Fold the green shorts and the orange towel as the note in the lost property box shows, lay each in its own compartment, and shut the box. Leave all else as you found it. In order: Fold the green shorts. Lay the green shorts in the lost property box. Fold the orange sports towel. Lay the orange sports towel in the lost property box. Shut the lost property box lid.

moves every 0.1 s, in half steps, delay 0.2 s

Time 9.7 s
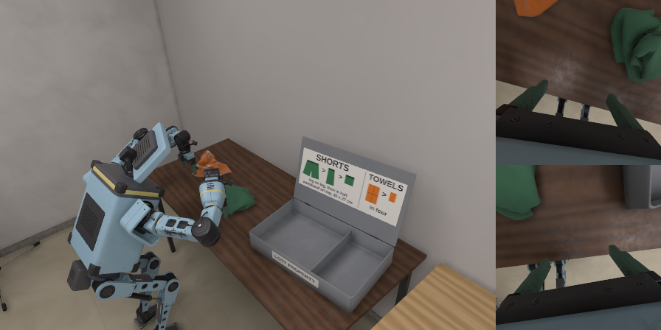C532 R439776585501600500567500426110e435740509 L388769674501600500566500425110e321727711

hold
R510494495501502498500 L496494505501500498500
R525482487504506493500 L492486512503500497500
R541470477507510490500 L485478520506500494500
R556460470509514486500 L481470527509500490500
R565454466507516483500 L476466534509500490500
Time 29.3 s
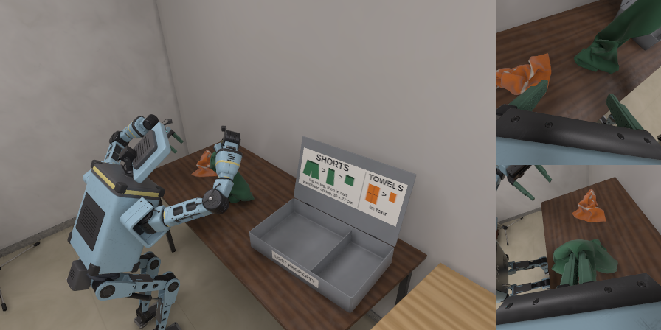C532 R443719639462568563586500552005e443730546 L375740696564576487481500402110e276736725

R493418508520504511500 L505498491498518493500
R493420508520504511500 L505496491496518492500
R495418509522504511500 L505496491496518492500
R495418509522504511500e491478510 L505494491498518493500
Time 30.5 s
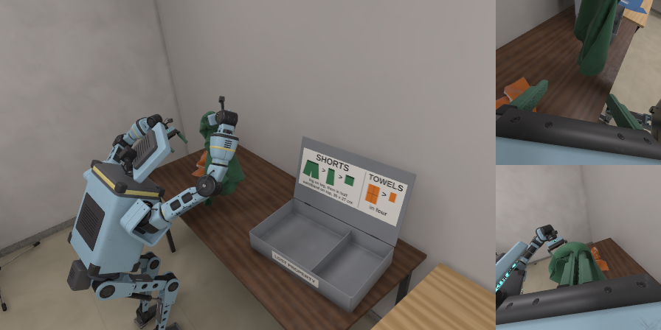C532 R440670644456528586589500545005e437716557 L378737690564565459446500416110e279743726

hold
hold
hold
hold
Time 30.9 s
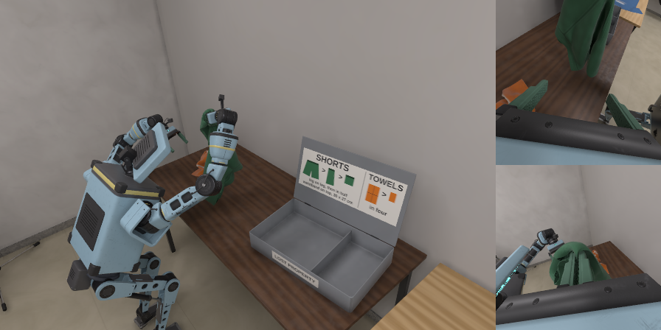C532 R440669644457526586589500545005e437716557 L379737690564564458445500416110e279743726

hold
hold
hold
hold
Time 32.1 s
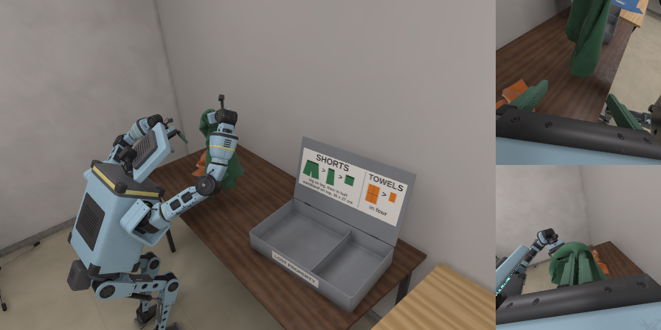C532 R440669644457527586589500545005e437716557 L379737690564564458445500416110e279743726

hold
hold
hold
hold
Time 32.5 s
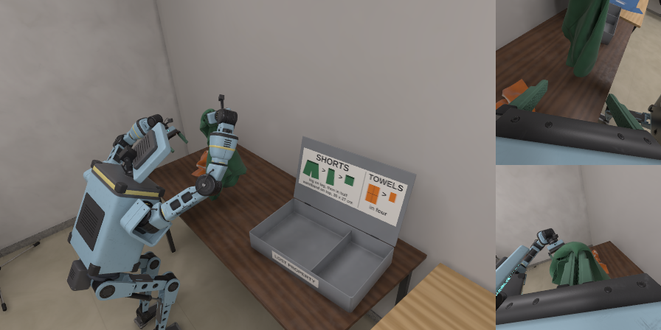C532 R440669644457527586589500545005e437716557 L379737690564564458445500416110e279743726

hold
hold
hold
hold
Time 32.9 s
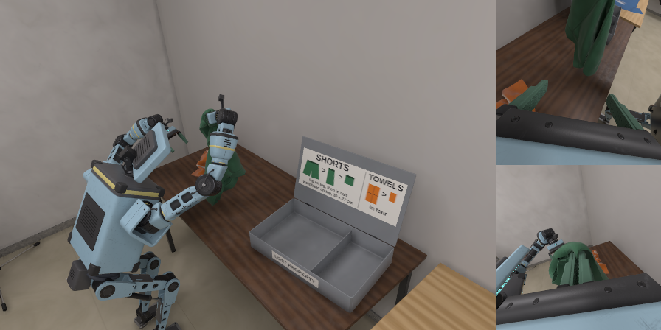C532 R440669644457527586589500545005e437716557 L379737690564564458445500416110e279743726

hold
hold
hold
hold
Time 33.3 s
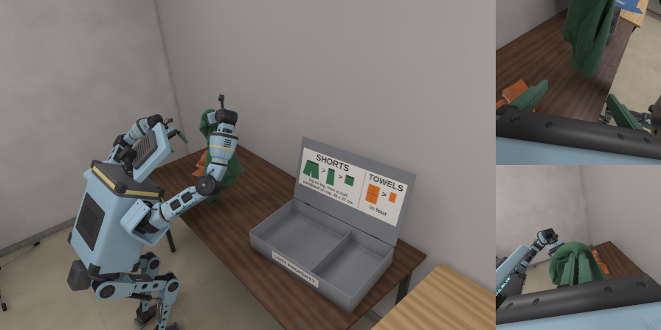C532 R440669644457527586589500545005e437716557 L379737690564564458445500416110e279743726

hold
hold
hold
hold
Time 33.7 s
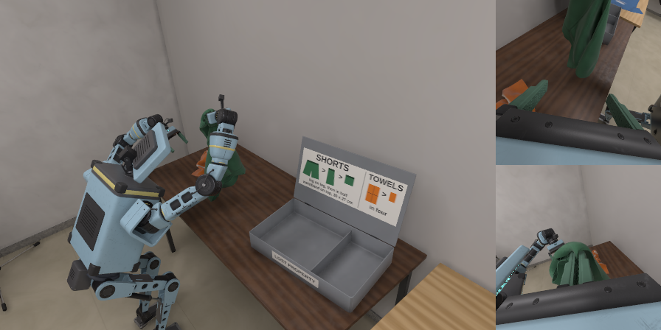C532 R440669644457527586589500545005e437716557 L379737690564564458445500416110e279743726

hold
hold
hold
hold
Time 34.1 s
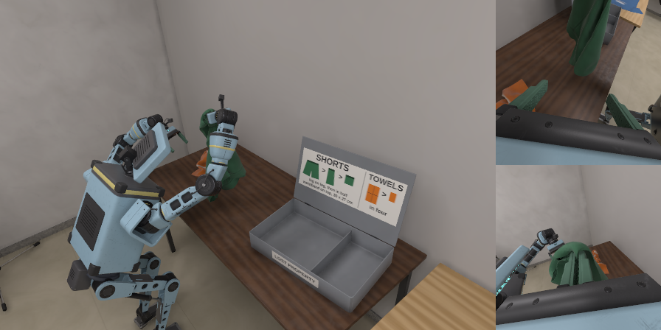C532 R440669644457527586589500545005e437716557 L379737690564564458445500416110e279743726

hold
hold
hold
hold
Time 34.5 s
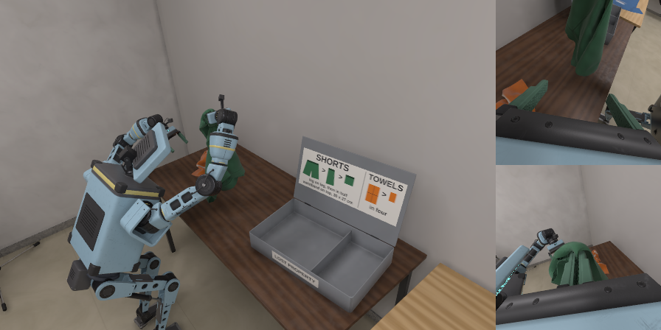C532 R440669644457527586589500545005e437716557 L379737690564564458445500416110e279743726

hold
hold
hold
hold
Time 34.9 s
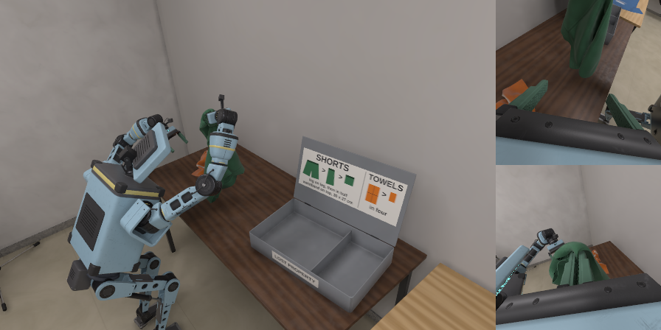C532 R440669644457527586589500545005e437716557 L379737690564564458445500416110e279743726

hold
hold
hold
hold
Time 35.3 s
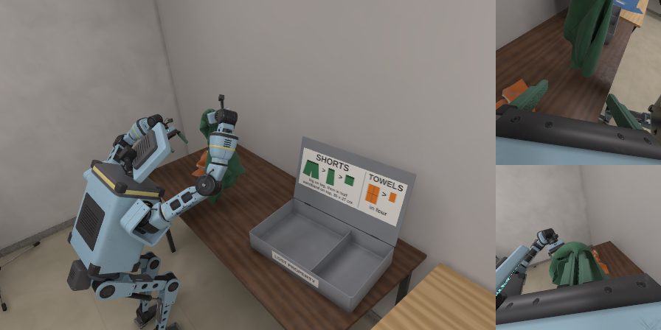C532 R440669644457527586589500545005e437716557 L379737690564564458445500416110e279743726

hold
hold
hold
hold
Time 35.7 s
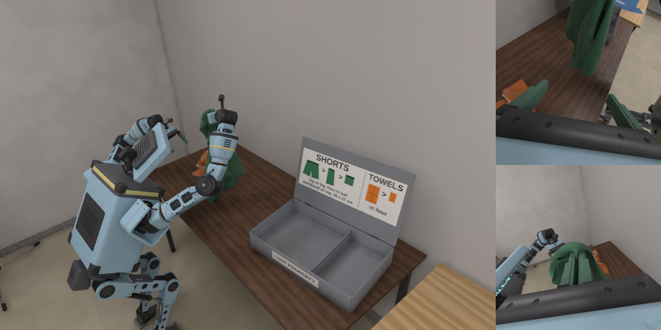C532 R440669644457527586589500545005e437716557 L379737690564564458445500416110e279743726

hold
hold
hold
hold
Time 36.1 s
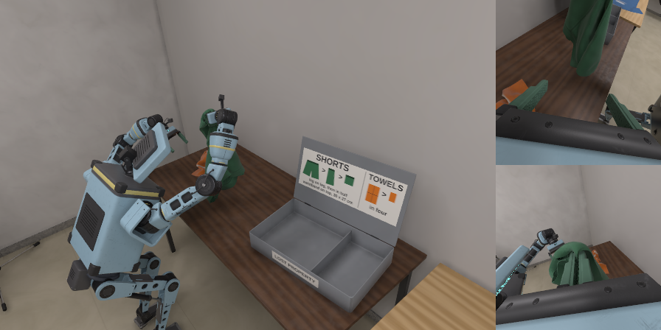C532 R440669644457527586589500545005e437716557 L379737690564564458445500416110e279743726

hold
hold
hold
hold
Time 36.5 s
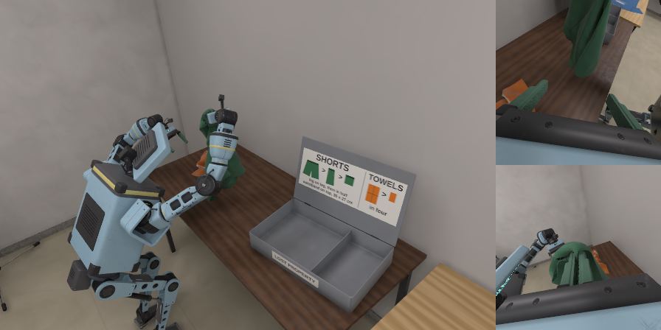C532 R440669644457527586589500545005e437716557 L379737690564564458445500416110e279743726

hold
hold
hold
hold
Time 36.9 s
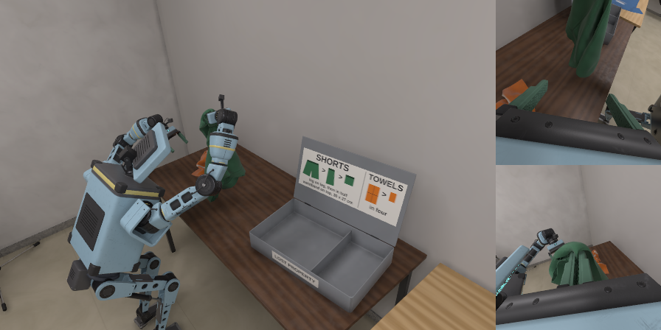C532 R440669644457527586589500545005e437716557 L379737690564564458445500416110e279743726

hold
hold
hold
hold
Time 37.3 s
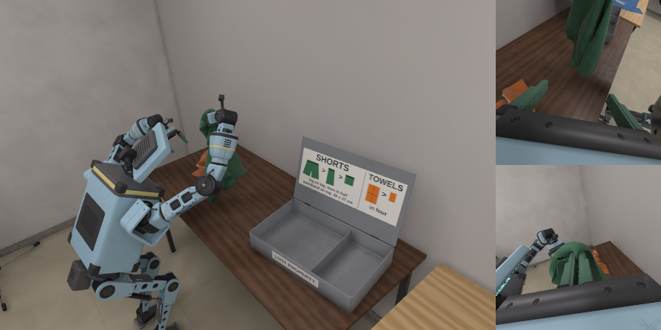C532 R440669644457527586589500545005e437716557 L379737690564564458445500416110e279743726

hold
hold
hold
hold
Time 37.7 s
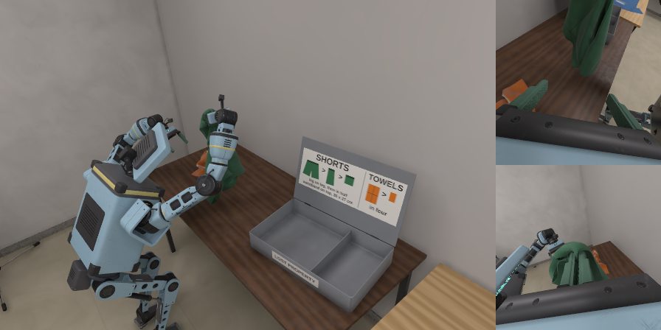C532 R440669644457527586589500545005e437716557 L379737690564564458445500416110e279743726

hold
hold
hold
hold
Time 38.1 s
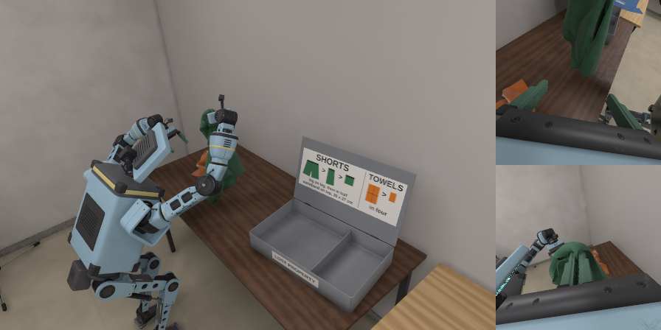C532 R440669644457527586589500545005e437716557 L379737690564564458445500416110e279743726

hold
hold
hold
hold
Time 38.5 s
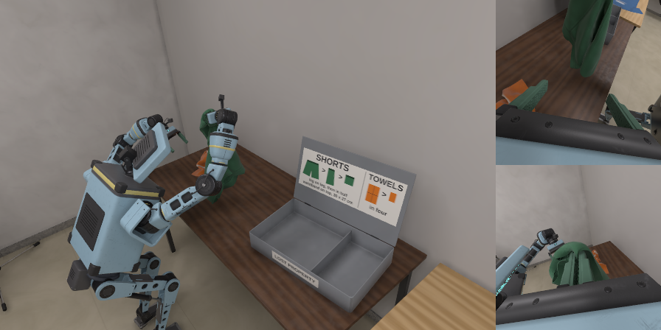C532 R440669644457527586589500545005e437716557 L379737690564564458445500416110e279743726

hold
hold
hold
hold
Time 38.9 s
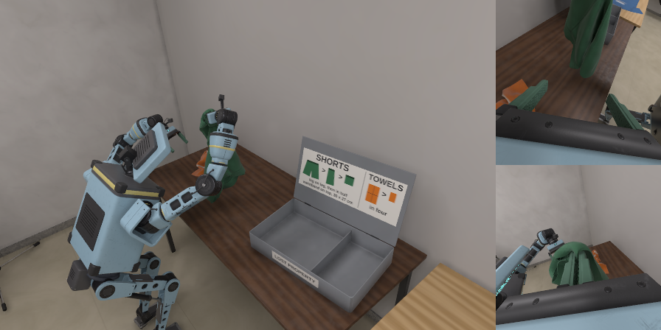C532 R440669644457527586589500545005e437716557 L379737690564564458445500416110e279743726

hold
hold
hold
hold
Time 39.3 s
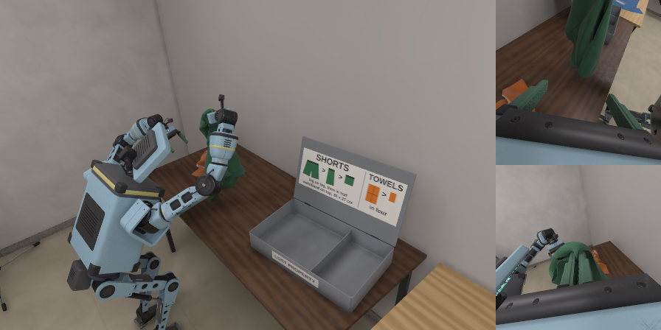C532 R440669644457527586589500545005e437716557 L379737690564564458445500416110e279743726

hold
hold
hold
hold
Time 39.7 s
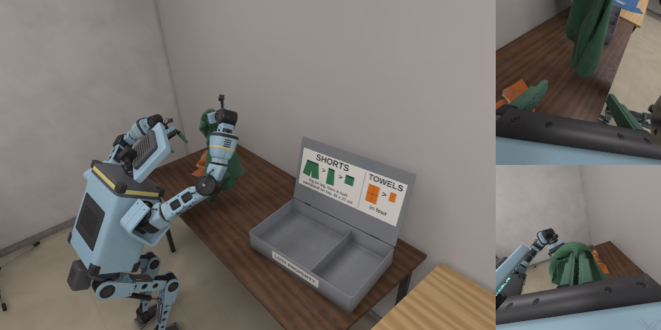C532 R440669644457527586589500545005e437716557 L379737690564564458445500416110e279743726

hold
hold
hold
hold
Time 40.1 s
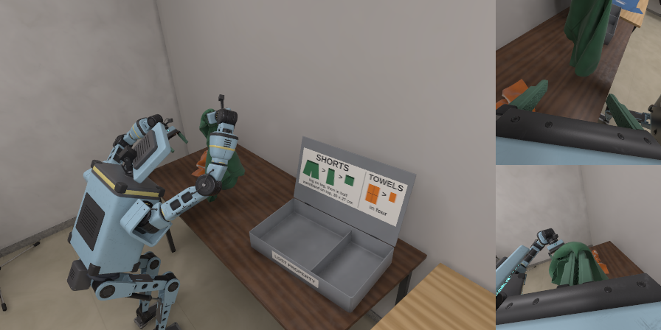C532 R440669644457527586589500545005e437716557 L379737690564564458445500416110e279743726

hold
hold
hold
hold
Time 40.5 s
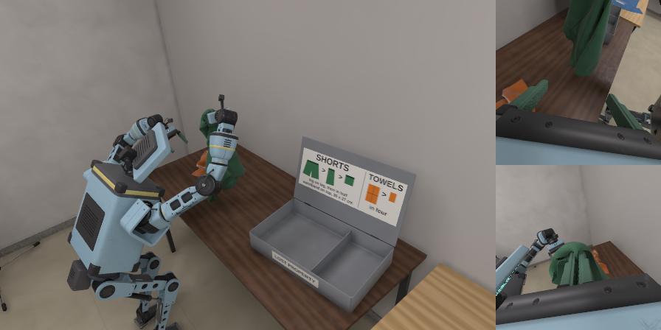C532 R440669644457527586589500545005e437716557 L379737690564564458445500416110e279743726

hold
hold
hold
hold
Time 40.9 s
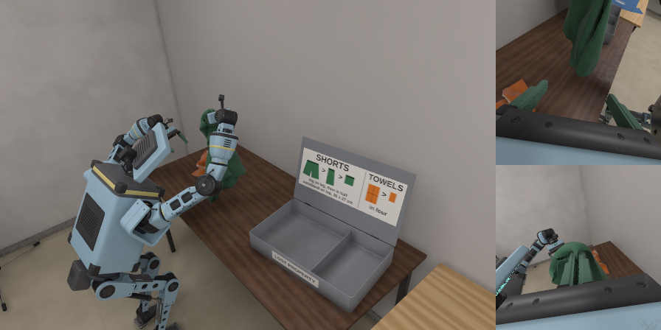C532 R440669644457527586589500545005e437716557 L379737690564564458445500416110e279743726

hold
hold
hold
hold
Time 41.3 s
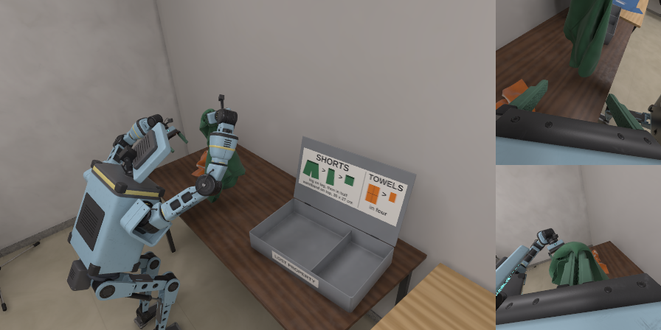C532 R440669644457527586589500545005e437716557 L379737690564564458445500416110e279743726

hold
hold
hold
hold
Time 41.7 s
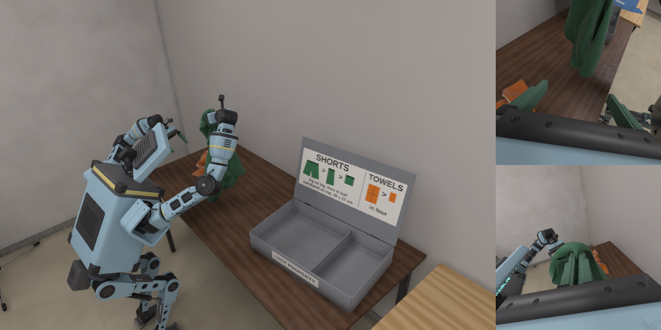C532 R440669644457527586589500545005e437716557 L379737690564564458445500416110e279743726

hold
hold
hold
hold
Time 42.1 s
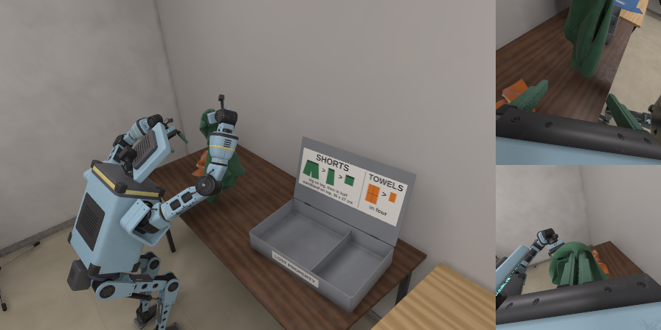C532 R440669644457527586589500545005e437716557 L379737690564564458445500416110e279743726

hold
hold
hold
hold
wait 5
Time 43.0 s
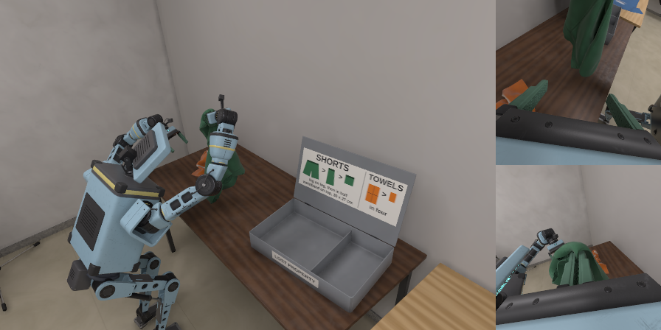C532 R440669644457527586589500545005e437716557 L379737690564564458445500416110e279743726

hold
hold
hold
hold
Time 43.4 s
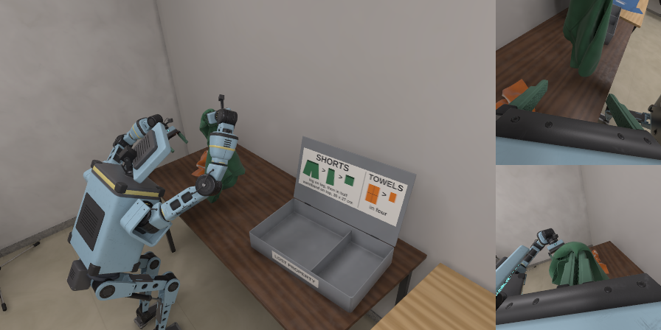C532 R440669644457527586589500545005e437716557 L379737690564564458445500416110e279743726

hold
hold
hold
hold
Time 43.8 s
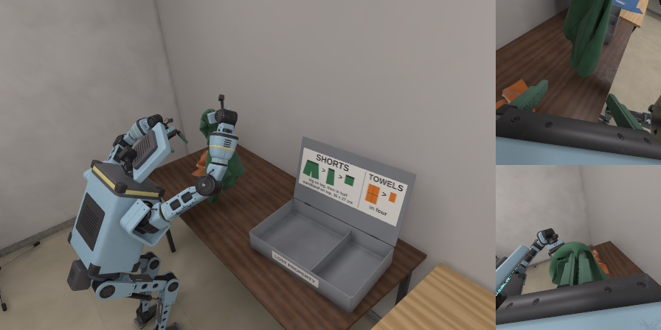C532 R440669644457527586589500545005e437716557 L379737690564564458445500416110e279743726

hold
hold
hold
hold
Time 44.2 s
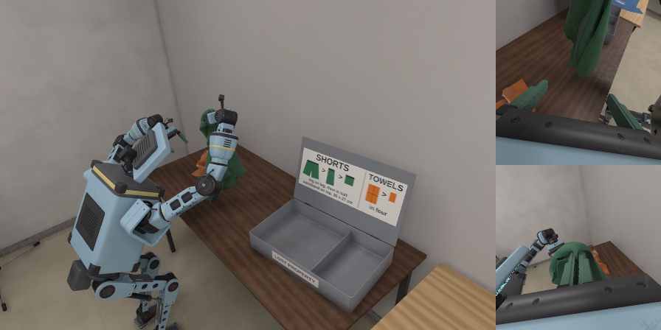C532 R440669644457527586589500545005e437716557 L379737690564564458445500416110e279743726

hold
hold
hold
hold
hold
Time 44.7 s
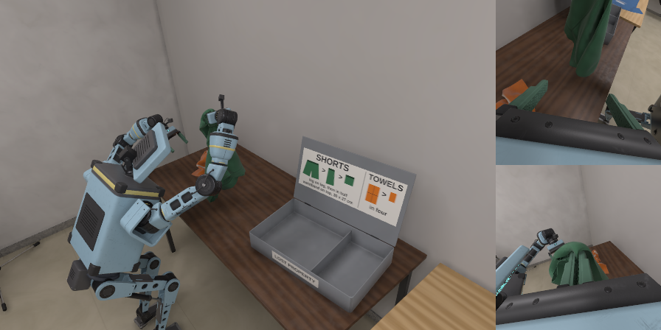C532 R440669644457527586589500545005e437716557 L379737690564564458445500416110e279743726

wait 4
R500498500
R498490499502500501500e502502513 L498492499e506502500
R497476497e502498526 L499480497e516506501
R499464497e498484531 L499468497e523500499
R499454497e492470531 L500456500e524490497
R499448497503500499500e486462529 L500450500e527484496
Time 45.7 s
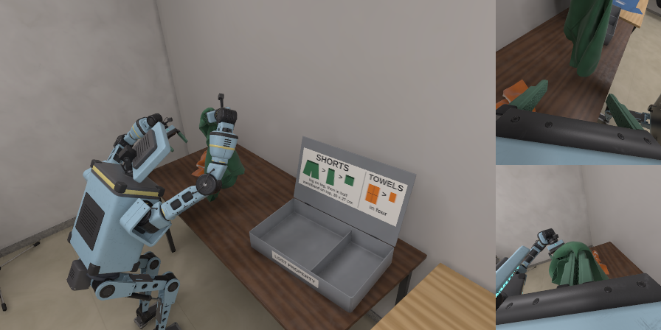C532 R440666644457526586589500545005e437714561 L378734690564564458445500416110e282743726

R500456500e489464522 L498458499e520482496
R500464500e494468513 L500466500503500499500e512482495
R500462500e494466511 L501464498e510478495
R499458497e492462512 L501460498500500500500e510472495
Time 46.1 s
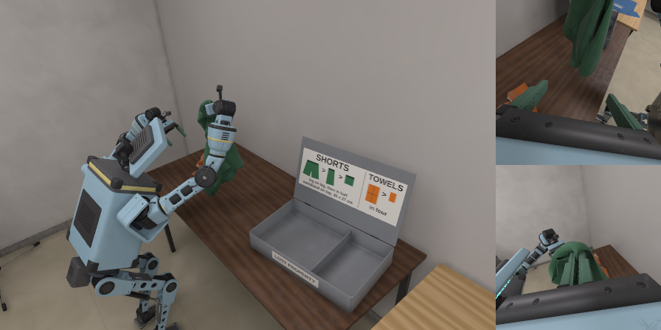C532 R439656644456526586589499545005e435706566 L378724690564564458445500416110e286739725

R498460499e491462510 L500462500e510472495
R500464500e493464508 L498466499e508476494
R500460500e491462508 L500462500e508472494
R498458499e491460510 L500460500e508470494
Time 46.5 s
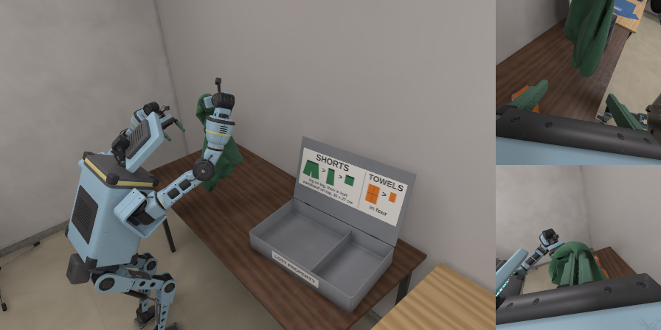C532 R439648644456526586589499545005e433698568 L378716690564564458445501416110e289734724

R500460500e491462508 L498462499e508470494
R500458500e489458507 L500460500e509470492
R500458500e487456508 L502460501e509468492
R502466501500502500500e491464508 L500466500e507474492
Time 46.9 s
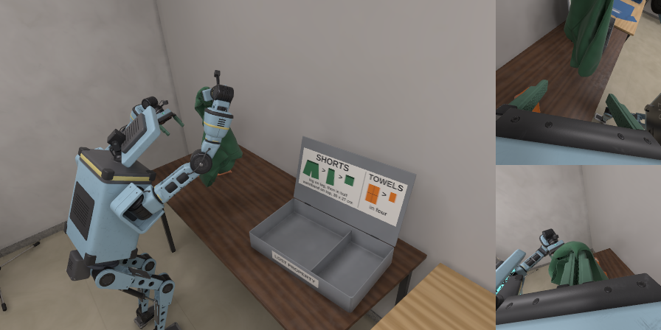C532 R439639644456526586589499545005e430688570 L378707690565564458445501416110e291727722

R502470501e494470506 L500472500e505478491
R503478503e498478508 L502480501e503482490
R507494504e499492510 L502496501499500502500e507498492
L502504501e508506496
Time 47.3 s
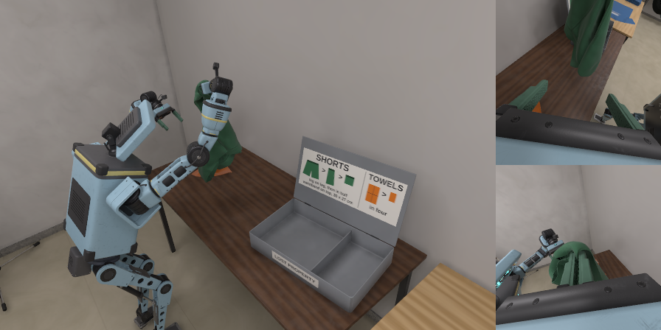C532 R439631644457526586589499545005e429681572 L378699690565564458445501416110e292722720

R501502503499500502500
hold
hold
hold
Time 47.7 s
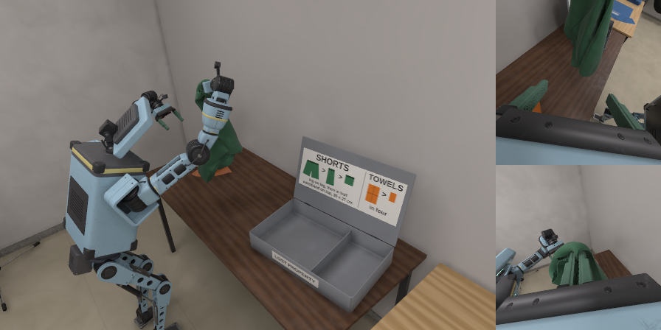C532 R440632645457526586589500545005e428681573 L379700690564564458445500416110e293723720

hold
hold
hold
hold
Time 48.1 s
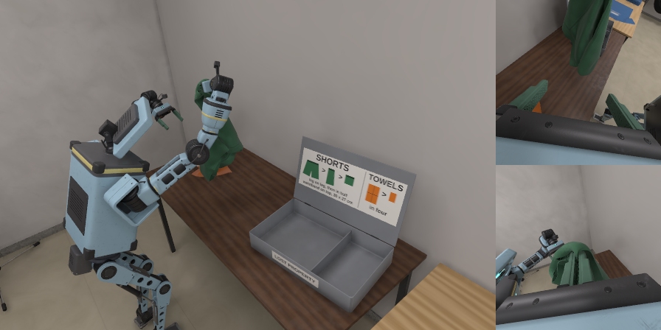C532 R440632645457526586589500545005e428681573 L379700690564564458445500416110e293722720

hold
hold
hold
R500498500
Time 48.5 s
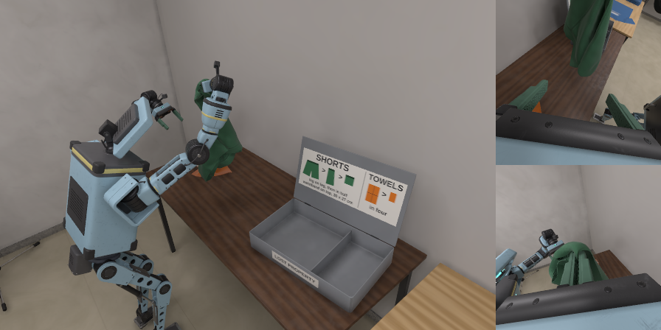C532 R440632645457526586589500545005e428681573 L379700690564564458445500416110e293722720

hold
hold
hold
hold
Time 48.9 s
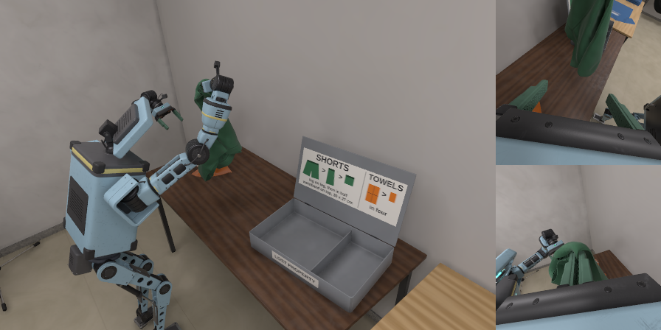C532 R440632645457526586589500545005e428681573 L379700690564564458445500416110e293722720

hold
hold
hold
hold
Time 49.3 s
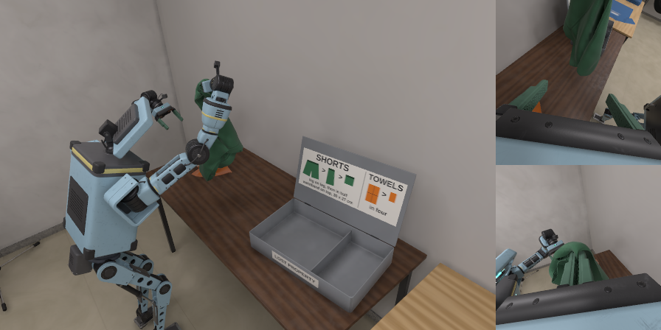C532 R440632645457526586589500545005e428681573 L379700690564564458445500416110e293722720

hold
hold
hold
hold
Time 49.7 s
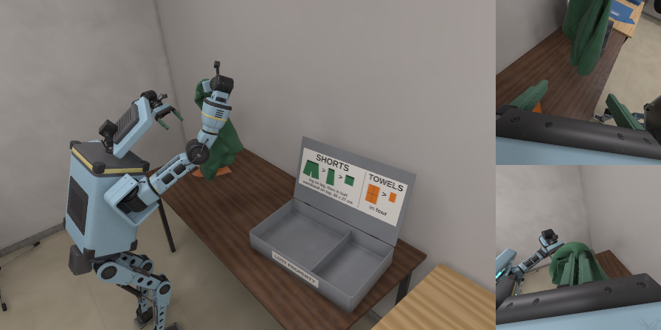C532 R440632645457526586589500545005e428681573 L379700690564564458445500416110e293722720

hold
hold
hold
hold
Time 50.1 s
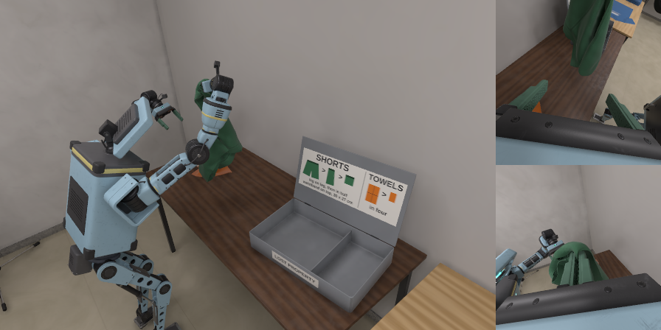C532 R440632645457526586589500545005e428681573 L379700690564564458445500416110e293722720

hold
hold
hold
hold
